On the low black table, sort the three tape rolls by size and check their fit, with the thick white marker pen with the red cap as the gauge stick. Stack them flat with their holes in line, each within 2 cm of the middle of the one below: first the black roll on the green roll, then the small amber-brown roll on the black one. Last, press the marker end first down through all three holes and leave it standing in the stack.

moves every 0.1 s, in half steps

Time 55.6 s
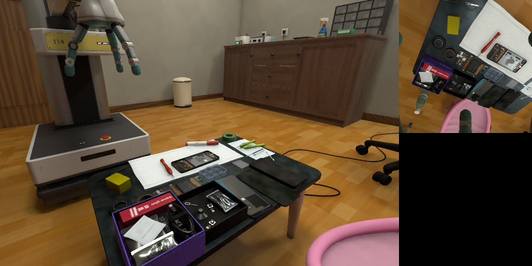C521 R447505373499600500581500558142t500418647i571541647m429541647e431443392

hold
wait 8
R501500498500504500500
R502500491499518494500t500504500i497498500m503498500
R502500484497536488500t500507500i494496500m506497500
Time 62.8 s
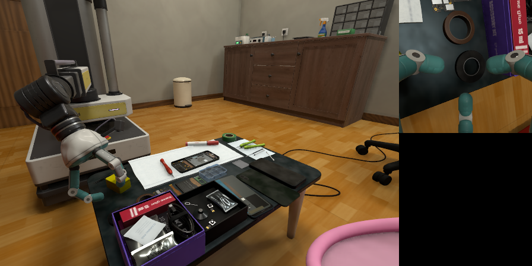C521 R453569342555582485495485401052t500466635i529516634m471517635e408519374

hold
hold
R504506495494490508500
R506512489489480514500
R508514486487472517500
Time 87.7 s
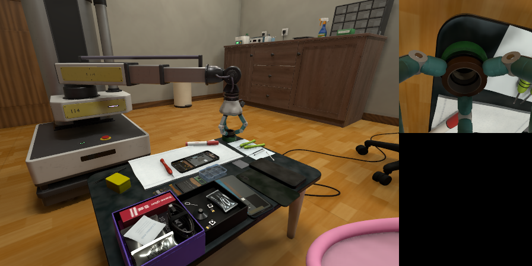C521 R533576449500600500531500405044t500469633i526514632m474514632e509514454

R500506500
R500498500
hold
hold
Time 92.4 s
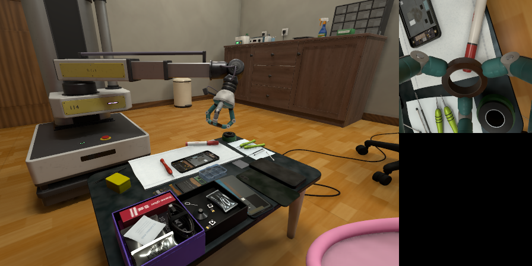C521 R516563436466585461521548585042t500471633i524513631m475514632e513510463

R490508487543458530500
R488508486545456524500
R487508487547454521500
R487508487548454516500
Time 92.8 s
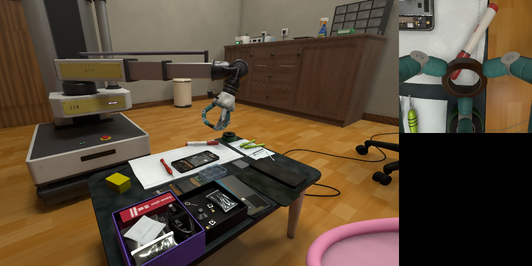C521 R513565434458589480479512597042t500471633i524513631m475514632e514510452

R488508489546456510500
R488504489542456504500
R488504489536462502500
R492504491527470501500
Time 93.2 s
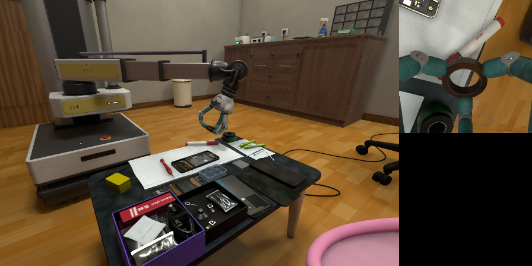C521 R511566432459591493454485587042t500471633i524513631m475514632e512510442

R496502495516482499500
R498500499
hold
hold
R500502500
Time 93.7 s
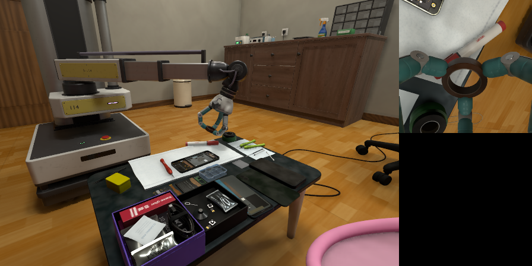C521 R510566431459591496447479582042t500471633i524513631m475514632e511510440

R500510500e500510500
R500524500e500526500
R500536500e500536500
R500536500i483490490e500536500
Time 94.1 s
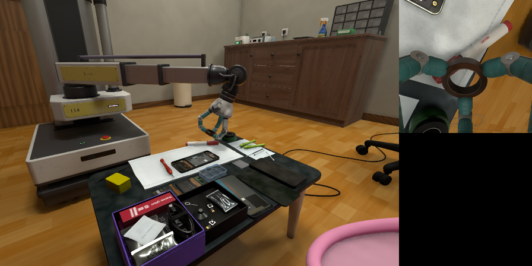C521 R510571431459591496447480582042t500471633i524513631m475514632e511515440

R500524500e500524500
hold
hold
hold
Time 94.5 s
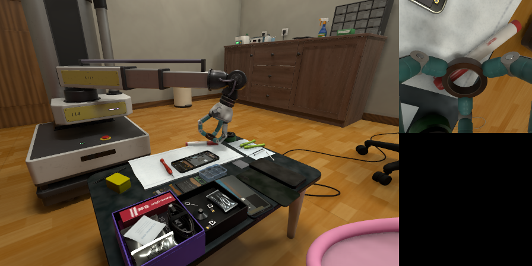C521 R510574431459591496447480582042t500471633i525513631m475514632e511518440

hold
R500498500
R500490500e500490500
R500478500e500478500
R500472500e500472500
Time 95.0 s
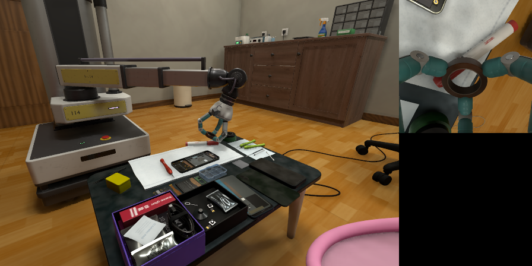C521 R510572431459591496447480582042t500471633i525513631m475514632e511515440

R500478500e500480500
R500492500
hold
hold
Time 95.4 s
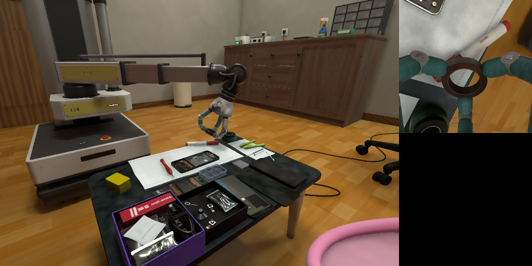C521 R510569431459591496447480582042t500471633i525513631m475514632e511513440

hold
R522500517
R543502536501500498500
R556504545500500497500
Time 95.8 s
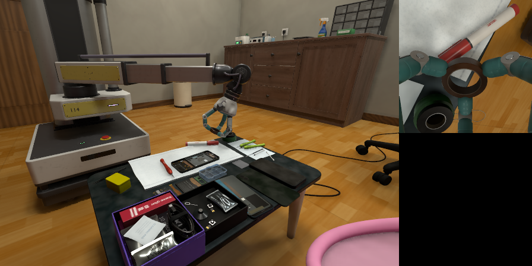C521 R516569436460592497447480582042t500471633i525513631m475514632e516513443

R556504548499500494500
R555508547501500488500
R548512542503500482500
R539516532504500475500
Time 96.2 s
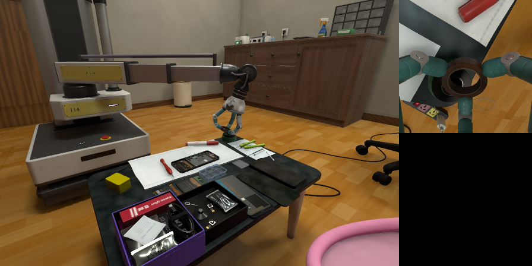C521 R528571446470595497445485582042t500471633i525513631m475514632e523513451

R526516522503500470500
R515514517503500467500
R509510512503500467500
R504506505502500471500
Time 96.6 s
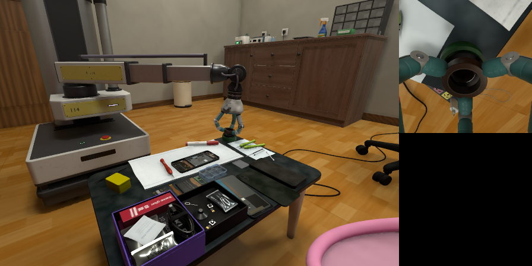C521 R532574449493600499442496582042t500471633i525513631m475514632e514513454

R503502502501500478500
R502500501501500488500
hold
R500500500
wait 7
R500502500
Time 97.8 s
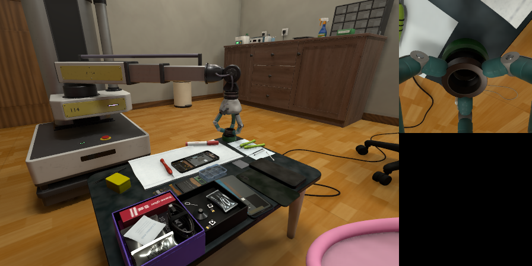C521 R532574450500600500442500582042t500471633i525513631m475514632e508513454

R500504500
R500506500
R500508500
R500508500
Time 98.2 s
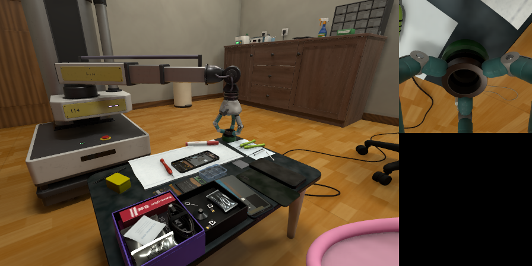C521 R532576450500600500442500582042t500471633i525513631m475514632e508514454

R500508500
R500506500
R500498500
hold
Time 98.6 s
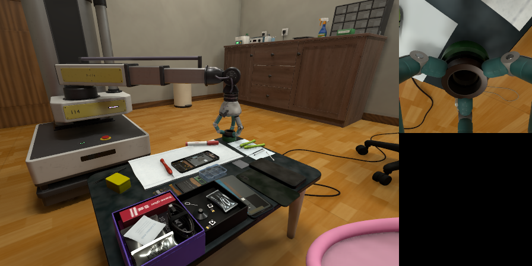C521 R532576450500600500442500582042t500470632i525513631m475514631e508515454

hold
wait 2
Rt500508497i489494495m511493494
Rt500501499i498499499m502499499
Rt500499500i500500501m500500501
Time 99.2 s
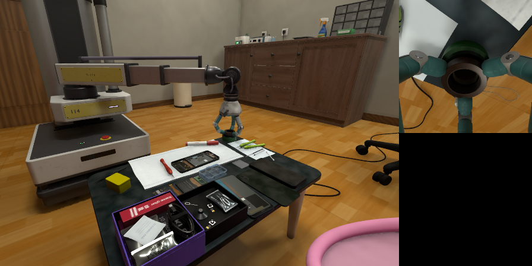C521 R532576450500600500442500582043t500469632i525513632m474514631e508515454

Ri501500500m500501500
Rt500499500m500501500
Ri500500499m500501499
Rt500496502i503502502m497502503
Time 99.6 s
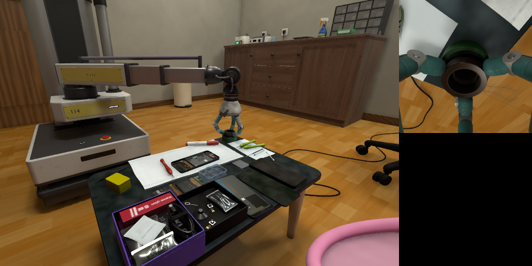C521 R532576450500600500442500582046t500468633i527514632m473515632e508515454

Ri504504504m495502505
Rt500498502i504504505m496502505
Ri504504505m498501502
Ri505505505
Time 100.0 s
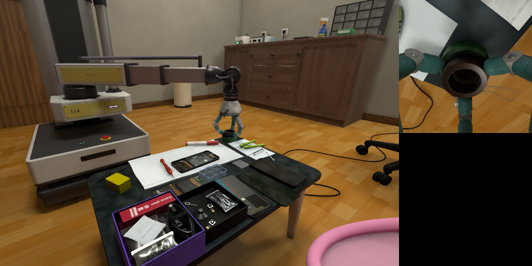C521 R532576449500600500442500582052t500465635i527515633m469517637e508515454

R500496500t500501500i506505505
R500484500i507506506e498484499
R500474500t500500501i507506505e498474499
R500472500t500499501i501501500e498474499
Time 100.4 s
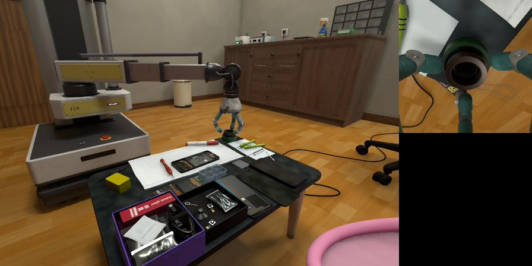C521 R532573449500600500442500582056t500466635i533520639m469517636e508511454

Rt500499501i498498498
Ri497497498
hold
Ri499499499
hold
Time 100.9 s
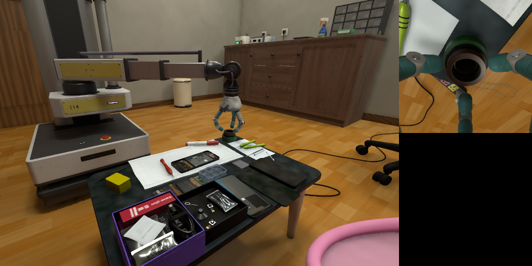C521 R532571450500600500442500582055t500465636i531518636m469517636e508510454

R500498500500500503500
R495498496499500514500
R490496490497500528500t500501499i499499498m501500498
R485492483497500538500t500505496i496498496m504498496
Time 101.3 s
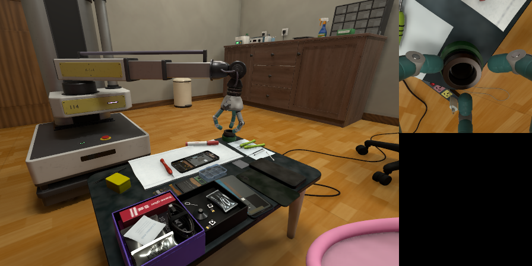C521 R530570448486599498443493582053t500465635i530517635m470517635e513509454

R479486479497500540500t500505497i495497497m504498497
R466484469497500533500i496498498m504498498
R452484461499500524500i496498499m504498499
R442488454499500517500t500501500i496498500m504498500
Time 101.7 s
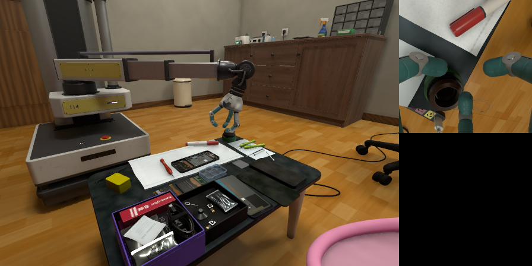C521 R521567441464593497446482582043t500470633i525514632m475515633e520510448

R439492451497500510500t500501500m503498500
R444494455498500506500t500502500
R455494463499500504500t500503500
R474496478499500504500t500502499i498499499m502499499
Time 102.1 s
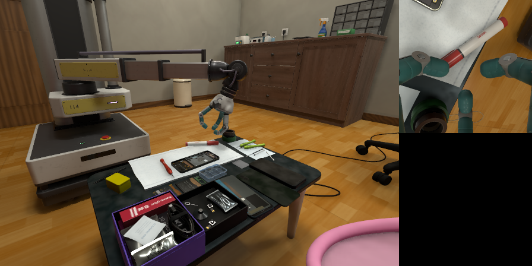C521 R510566432460592497447480582038t500472633i523513633m477513633e512509441

Rt500504498i495497497m505497497
Rt500501500i500500499m501500500
Ri501501501m499501501
hold
hold
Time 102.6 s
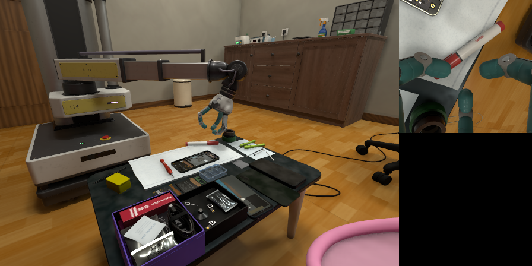C521 R510566432459591496447480582036t500474633i522513633m478513633e511510440

R500504500i501500500
R500516500e500516500
R500532500e500532500
R500538500e500538500
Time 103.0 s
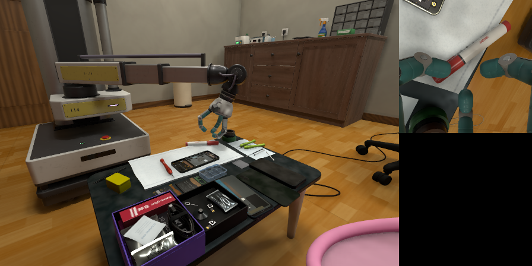C521 R510570432459591496447480582036t500474633i522513632m478513633e511513440

R500534500e500534500
R500518500e500518500
hold
hold
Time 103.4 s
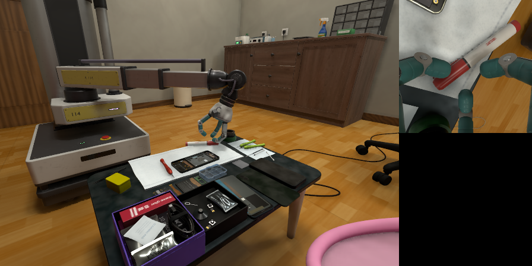C521 R510574432459591496447480582036t500474633i523513632m478513633e511518440

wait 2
R498500499
R498500499500502500500
R498500499
hold
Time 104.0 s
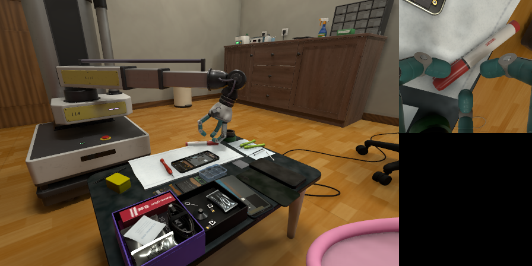C521 R510574431459591497448480583036t500474633i523513632m478513633e511518440

hold
hold
R500510500e500510500
R500524500e500524500
R500532500e500532500
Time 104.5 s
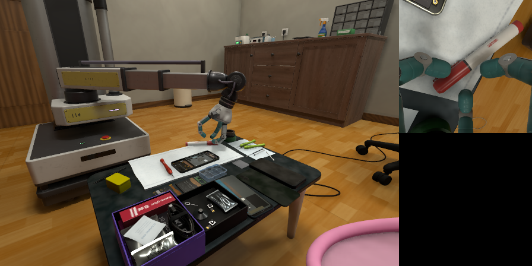C521 R510576431459591497448480583036t500474633i523513632m478513633e511520440

R500526500e500526500
hold
hold
hold
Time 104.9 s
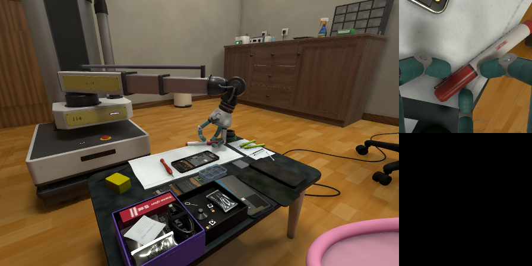C521 R510579431459591497448480583036t500474633i523513632m478513633e511523440

Rt500501500m500499500
Rt500504500i497498500m503498500
Rt500508500i494497500m506496500
R500498500t500510500i491495500m509495500
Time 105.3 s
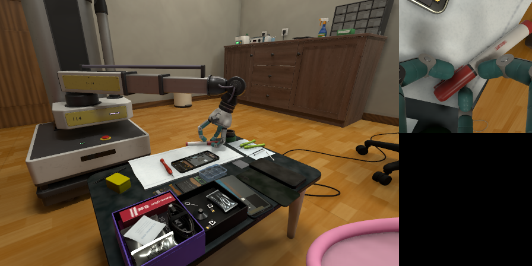C521 R510579431459591497448480583030t500478633i520512632m480512633e511523440

Rt500510500i490494500m510494500
Rt500499499i498499499m502499498
Rt500500497i497498497m504497495
Ri499500498
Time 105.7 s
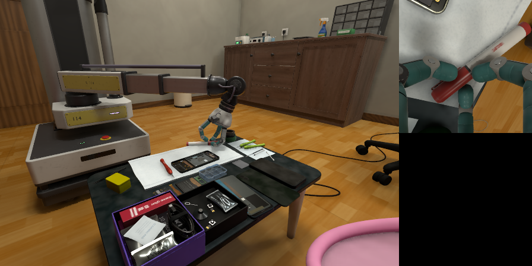C521 R510579431459591497448480583020t500482632i515508631m485509632e511523440

Rt500503499i498499500m504497498
R500490500i500500501m503497499e503492500
R500474500e503474500
R500458500i499500500m501497499e503462500
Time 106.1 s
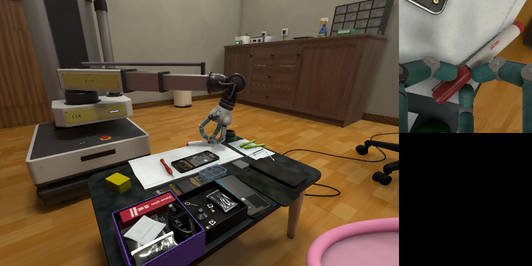C521 R510576431459591497448480583018t500482633i514508631m486509632e511521440

R500454500e503456500
R500462500e503464500
R500478500e503480500
R500494500e503496500
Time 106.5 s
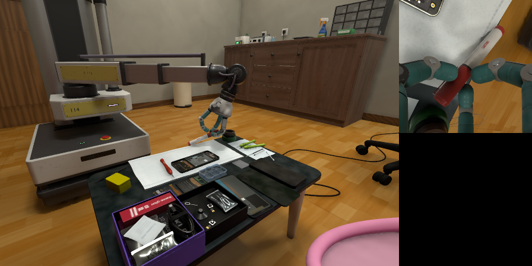C521 R510569431459591497448480583018t500482633i513508631m485509633e511513440

R500500500500500503500
hold
R500500500500500500500
hold
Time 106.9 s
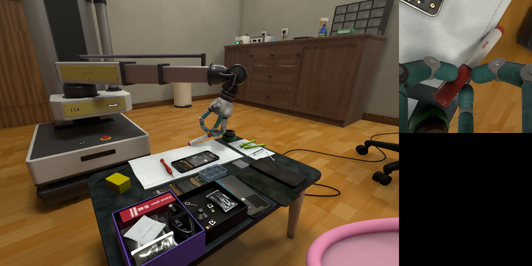C521 R510569431459591497448479583018t500482633i513508631m485509633e511513440

R500494500
R500480500e500482500
R500464500e500466500
R500456500e500458500
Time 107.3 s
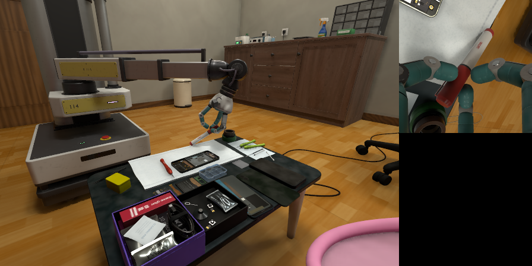C521 R510565431459591497448479583018t500482633i513508631m485509633e511509440

R500458500e500458500
R500470500e500470500
R500486500
hold
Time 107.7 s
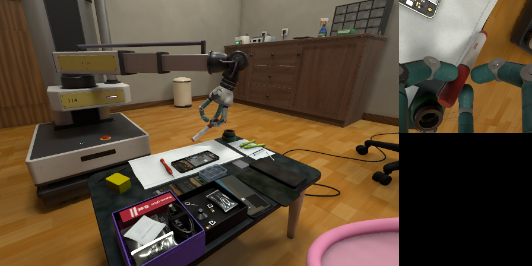C521 R510559431459591497448479583018t500482633i513508631m485509633e511502440

hold
hold
R500488500e500490500
R500472500e500472500
R500456500e503460500
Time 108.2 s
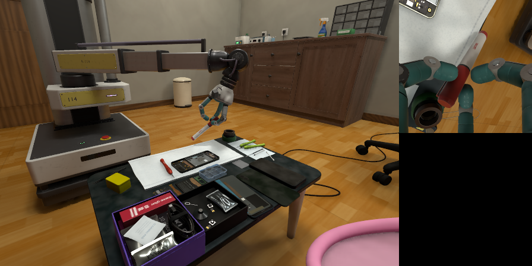C521 R510556431459591497448479583018t500482633i513508631m485509633e511500440

R500448500e506456499
R500444500e506456499
R500450500e502456501
R500462500e494460501
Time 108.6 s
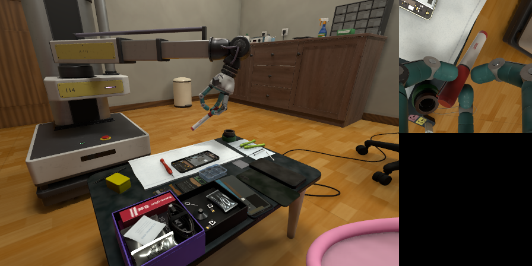C521 R510546431458591497448479583018t500482633i513508631m485509633e512490440

hold
hold
R500502500
hold
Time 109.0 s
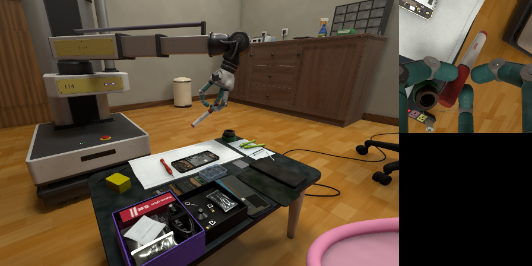C521 R510543431459591497448479583018t500482633i513508631m485509633e511487440

hold
R505508506501500488500
R512518514502500474500
R515520517504500465500
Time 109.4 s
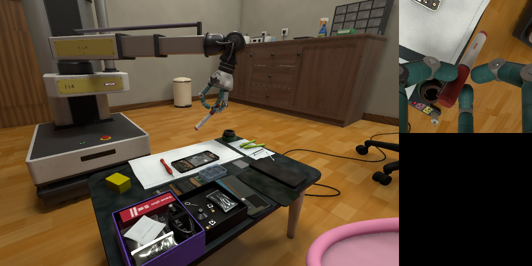C521 R511545433467594497446483582018t500482633i513508631m485509633e508487441

R517518518503500462500
R517512518502500461500
R517508518502500461500m502496498
R518502519503498462500t500503498i499499500
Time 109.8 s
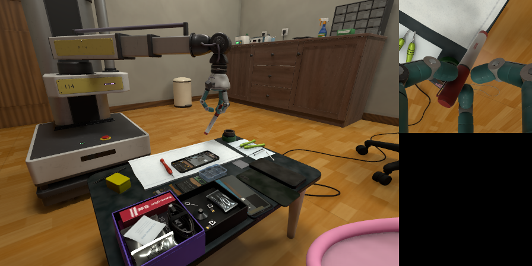C521 R516549437498600500443499582018t500482633i513508631m485509633e495487444

R522498524503498462500
R528492529503500462500t500502498i500500501
R535486534503500462500
R536482535502500464500t500502499i501500500
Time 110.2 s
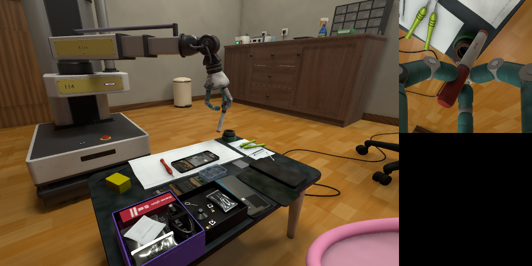C521 R524547444526597502444513582018t500482632i513507631m485509633e485487448

R535480534501500468500m502497499
R529480527502500474500
R521484521503500480500
R512490511501500488500
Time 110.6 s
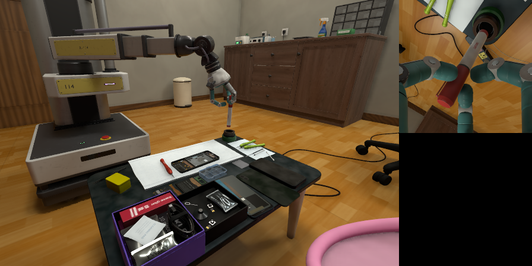C521 R530543449542591504447521582018t500482632i513507631m484509633e481487453

R505496504
hold
hold
R499496502502502497500
R497494500504506495500
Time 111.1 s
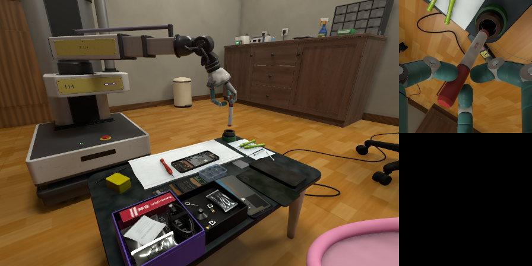C521 R530543450544590504448522583018t500482632i513507631m484509633e480487453

R497492500503506492500
R499494502502506494500
R499496502502504497500
hold
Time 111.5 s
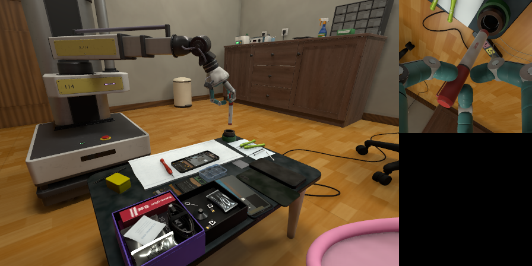C521 R530541450547588504452522585018t500482632i513507631m484509633e477487454

hold
hold
R500504500
R500516500e501516498
R500534500e501532498
